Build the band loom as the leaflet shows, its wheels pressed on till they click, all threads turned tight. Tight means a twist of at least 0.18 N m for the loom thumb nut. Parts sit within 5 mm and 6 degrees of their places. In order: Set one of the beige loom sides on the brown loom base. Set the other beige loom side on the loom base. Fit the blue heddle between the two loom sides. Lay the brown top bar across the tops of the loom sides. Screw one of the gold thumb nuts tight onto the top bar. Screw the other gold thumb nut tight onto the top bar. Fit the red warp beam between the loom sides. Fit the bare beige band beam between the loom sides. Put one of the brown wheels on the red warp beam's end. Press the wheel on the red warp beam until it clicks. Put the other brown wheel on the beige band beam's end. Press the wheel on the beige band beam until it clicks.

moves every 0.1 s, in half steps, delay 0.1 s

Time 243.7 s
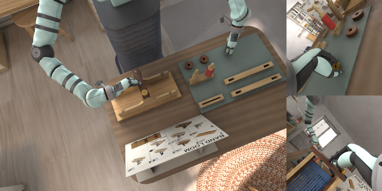C572 R474723334568570524565428525000t511544602i519544606m502547608e378690361 L592774397500600500517500599020t513476605i518443605m503443605e574705483

hold
hold
L501492498
L501482498
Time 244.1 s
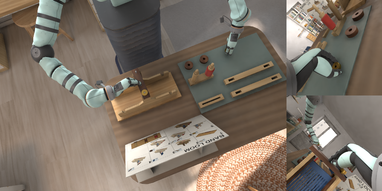C572 R474723334568570524565428525000t511544602i519543606m502547608e378690361 L592774397500600500517500599020t513476605i518443605m504443605e574705483

L496464495
L488444492
L473424487503502499500
L458410480504504498500
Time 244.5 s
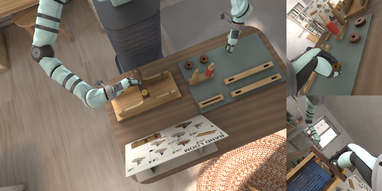C572 R474723334568570524565428525000t511544602i519543606m502547608e378690361 L589764397500600500517500599020t513476605i518443605m504443605e577700485

L442406472504506500500
L429406466504508500500
L418412464503510499500e518476469
L411420462503512502500
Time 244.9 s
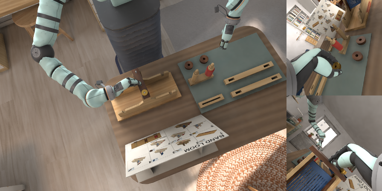C572 R474723334568570524565428525000t511544602i519543606m502547608e378690361 L575743391503600503522496598020t513476605i518443605m504443605e583690484

L406426458503514502500
L402430456502514501500
L399434457502512501500
L397438457502512501500e498504411
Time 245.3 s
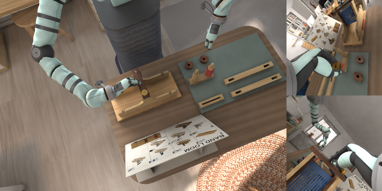C572 R474723334568570524565428525000t511544602i519543606m502547608e378690361 L554727382503600505531495595020t513476605i518443605m504443605e586687472

L398442456501512503500e490506401
L396446455501512503500e484502392
L393448455501512503500e475498387
L392452454501512503500e464492386
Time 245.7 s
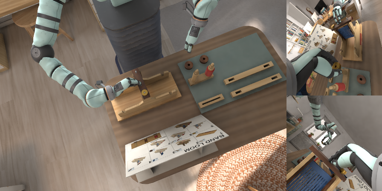C572 R474723334568570524565428525000t511544602i519544606m502547608e378690361 L530715373503600505539494592020t513476605i518443605m504443605e584688450

L392458454501514503500e453490389
L391462456499514502500e445488393
L389468455498514503500e436490400
L389474455498514503500e426492407
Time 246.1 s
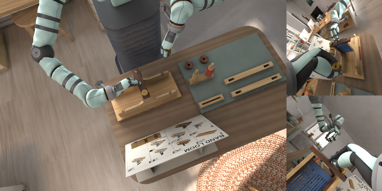C572 R474723334568570524565428525000t511544602i519544606m502547608e378690361 L505706363503600505549494587020t513476605i518443605m504443605e574685425

L391484456496516502500e419500422
L395498456495518504500
L410516463494518506500
L429532471495518504500
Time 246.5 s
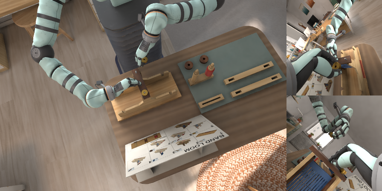C572 R474723334568570524565428525000t511544602i519544606m502547608e378690361 L481704354502600503559496580020t513476605i518443605m504443605e556684406

L455542481495514504500
L479542489497510505500
L494532494
L501520498
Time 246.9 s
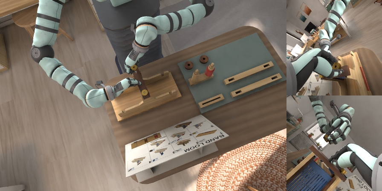C572 R474723334568570524565428525000t511544602i519544606m502547608e378690361 L471713350500600501567499574020t513476605i518443605m504443605e547690404

hold
L504502500
hold
hold
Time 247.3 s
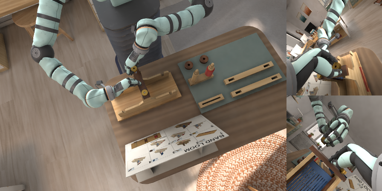C572 R474723334568570524565428525000t511544602i519544606m502547608e378690361 L471715350500600500567500574020t513476605i518443605m504443605e546692405

hold
hold
hold
L506498499
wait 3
L504500498
L507504497
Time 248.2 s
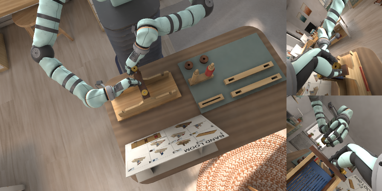C572 R474723334568570524565428525000t511544602i519544606m502547608e378690361 L471715350500600500567500574020t513476605i518443605m504443605e547692405

L507508497
L508512495
L505514496
L504514498
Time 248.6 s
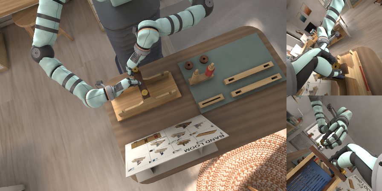C572 R474723334568570524565428525000t511544602i519544606m502547608e378690361 L472717349500600500567500574020t513476605i518443605m504443605e547693406

L503510499
L503506499500504500500
L503502499500526500500
L504500500500550500500e499498497
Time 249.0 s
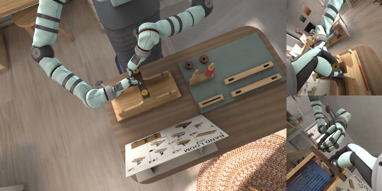C572 R474723334568570524565428525000t511544602i519544606m502547608e378690361 L472720349500600500568500573021t513476605i518443605m504443605e547694406

L506500499500562500500
L504500498500560500500
L504498498499536502500
L503498499
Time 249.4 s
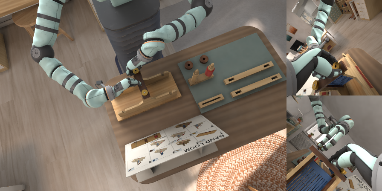C572 R474723334568570524565428525000t511544602i519544606m502547608e378690361 L472720349500600500592500539020t514476605i517443605m504443605e546693405

Lt499486496i500509498
hold
L503500499t499489497i500507499m500504499
L503500499498500499500t500496499i500502499m500502499
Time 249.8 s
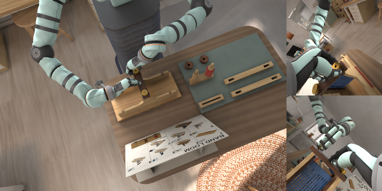C572 R474723334568570524565428525000t511544602i519544606m502547608e378690361 L472720349500600500594500535020t514476605i518443605m504443605e546693405

Lt500501500i500499500m500499500
Lt500501500i499498500m500499500
L507500497t500502500i499498500m500498500
L524498485t500502500i500497500m500497500
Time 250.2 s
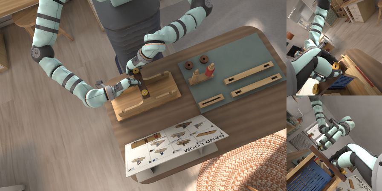C572 R474723334568570524565428525000t511544602i519544606m502547608e378690361 L472720349500600499594500535023t514478605i518442605m504442605e546693405

L540496475502500501500t500507500i500494500m500494500
Ri498493498 L523496498i500496500
L498498529t499505500i500499499m500497500
L490498546
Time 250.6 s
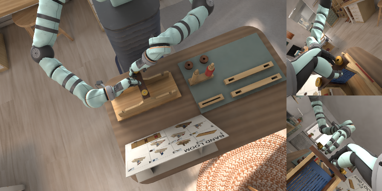C572 R474723334568569524565428525000t511544602i519544606m502547608e378690361 L476719347500600500594500535036t514483605i517432606m504437606e547692405

L487498542i500504499
L465500513i500503500m501507499
L445500481i500503500m501508498
L471498464i500503500m500503499
